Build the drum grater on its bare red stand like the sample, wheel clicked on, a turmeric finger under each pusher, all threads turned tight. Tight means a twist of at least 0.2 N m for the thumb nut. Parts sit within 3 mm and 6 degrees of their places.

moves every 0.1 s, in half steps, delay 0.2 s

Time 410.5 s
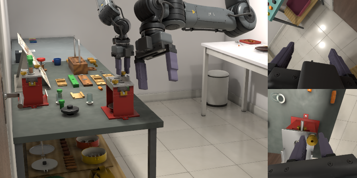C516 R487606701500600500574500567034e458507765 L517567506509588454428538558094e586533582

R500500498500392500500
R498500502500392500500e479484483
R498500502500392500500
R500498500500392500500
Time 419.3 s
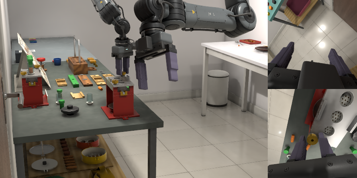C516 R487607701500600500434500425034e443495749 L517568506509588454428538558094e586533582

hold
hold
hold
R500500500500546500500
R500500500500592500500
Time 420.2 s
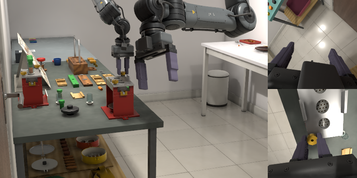C516 R487607701499600500402500481026e446498753 L517568506509588454428538558094e586533582

R498500500500608500500
R498500500500608500500
R498500500500608500500
R498500500498608500500
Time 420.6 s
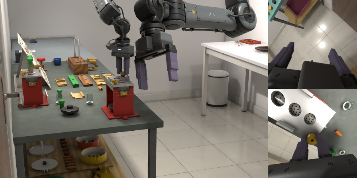C516 R488607701500600500419499558026e449501757 L517568506509588454428538558094e586533582

R498500500498610500500e512508516
R498500500500608500500
R498500500500608500500
R496500502500608500500
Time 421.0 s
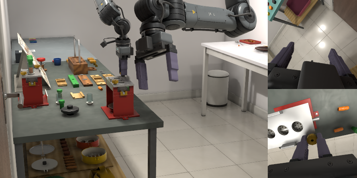C516 R488607701500600500487500599026e453504761 L517568506509588454428538558094e586533582

R496500502500608500500
R496500502500608500500
R498500502500610500500
R498500502500608500500e514508512
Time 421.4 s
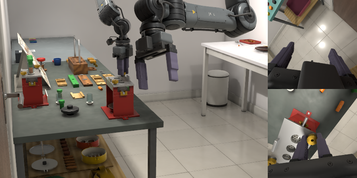C516 R488607701500600500563500577026e457507764 L517567506509588454428538558094e586533582

R498500504500608500500
R498500504500608500500
R498500504500608500500
R498500504500608500500e514508510
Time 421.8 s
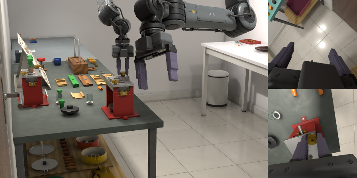C516 R487607700500600500600500506026e460509767 L517567506509588454428538558094e586533582

R500500504500608500500
R500500504500608500500
R500500504500608500500
R500500504500600500510
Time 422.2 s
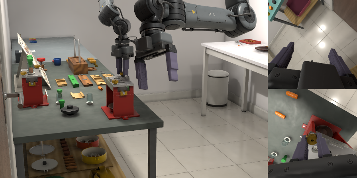C516 R487607700500600500573500431026e464511769 L517567506509588454428538558094e586533582

R500500502500562500508
R500500502500522500500
hold
R502500498500492500500
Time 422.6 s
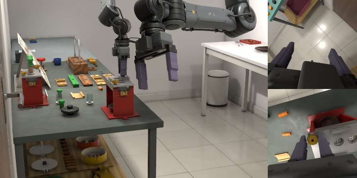C516 R487607701500600500522500403036e468514771 L517568506509588454428538558094e586533582

R502500500500454500500e486492492
R502500500500414500500
R500498500500396500500
R502500500500392500500
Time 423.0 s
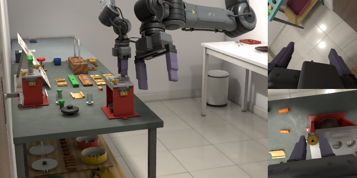C516 R487607701499600500544500410034e467513770 L517568506509588454428538558094e586533582

R500500500500392500500
R500500500500392500500e478486485
R500500498500392500500
R500500500500392500500
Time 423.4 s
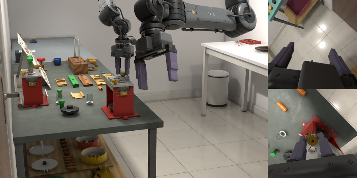C516 R487607701500600500596500471034e463511769 L517568506509588454428538558094e586533582

R502500500502392500500
R500500500502392500500
R500500500500392500500
R500500502500392500500e482484489
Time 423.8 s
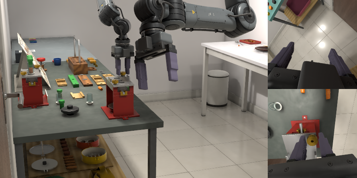C516 R487607701500600500587500550034e459508766 L517568506509588454428538558094e586533582

R500498502500392500500
R498498498500392500500
R500500500500392500500
R500500500500392500500
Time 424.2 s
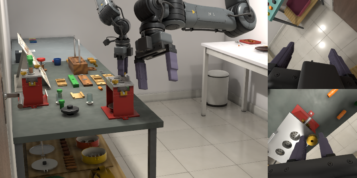C516 R487607701500600500523500597034e455505763 L517567506509588454428538558094e586533582

R500500500500392500500e481484481
R500500500500392500500
R500500500500392500500
R500500502500392500500
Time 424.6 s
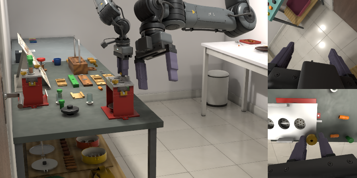C516 R487607701500600500444500583034e452503760 L517568506509588454428538558094e586533582

R500500500500392500500
R500500500500392500500
R500500498500392500500e481484473
R500500500500392500500
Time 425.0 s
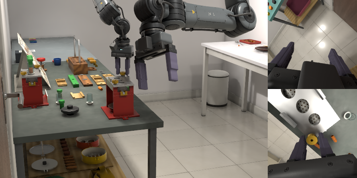C516 R487607701500600500401500516034e449500756 L517568506509588454428538558094e586533582

R498500500502392500500
R500500500502400500500
R500500498500436500500
hold
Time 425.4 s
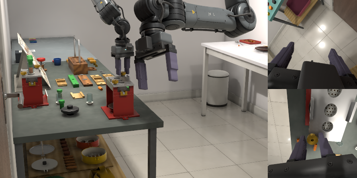C516 R487607701500600500420500439034e445496751 L517568506509588454428538558094e586533582

R500500502
R500500500500500500466
hold
hold
hold
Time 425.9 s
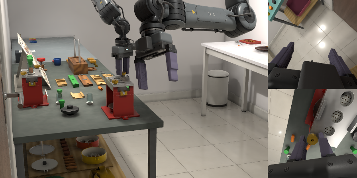C516 R487607701500600500433500425034e444495749 L517568506509588454428538558094e586533582

hold
hold
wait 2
R500500500500544500500
R500500500500588500500
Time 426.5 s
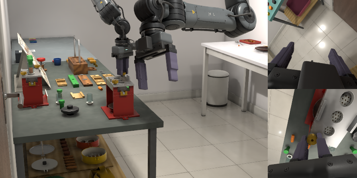C516 R487607701499600500433500425026e444495749 L517568506509588454428538558094e586533582

R500500500500602500500
R500500500500602500500e511510520
R500500500500602500500
R500500500500604500500
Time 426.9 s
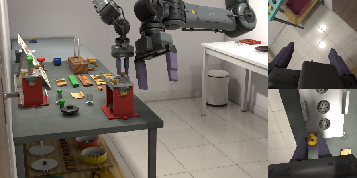C516 R487607701500600500403500477026e446498753 L517568506509588454428538558094e586533582

R498500500498604500500
R498500500498604500500
R498500500500604500500
R498500500500604500500e512510514
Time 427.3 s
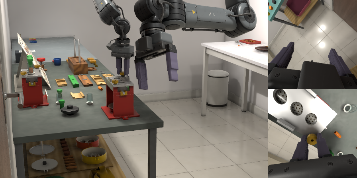C516 R488607701500600500420500561026e450501758 L517568506509588454428538558094e586533582

R498500500500602500500
R498500500500602500500
R498500500500604500500
R496500502500604500500
